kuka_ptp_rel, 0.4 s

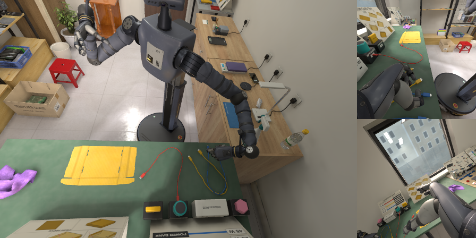R joints 42 29 8 141 81 -88 82, 378 -105 484, -4 93 -36, 99 10 13, 96, tips 15 -12 123, 21 106 124, 4 106 125, -13 107 122, -28 104 102. L joints -49 51 52 78 113 -97 -59, 179 546 82, -28 -50 -82, -87 50 0, 15, tips 17 -26 106, 17 -68 107, 7 -44 74, -10 -40 66, -21 -39 59. Torso joints 775. Base. Camera 690 571 917, -51 -29 -81, -64 76 13

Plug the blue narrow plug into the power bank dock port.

R: PTP_REL {A1 -0.30, A2 -0.04, A3 0.09, A4 0.08, A5 -0.04, A6 0.06, A7 -0.17}
L: PTP_REL {A1 0.67, A2 3.22, A3 -6.79, A4 -1.48, A5 -3.07, A6 -0.67, A7 -15.61}
SET_torso({t1 1.1})
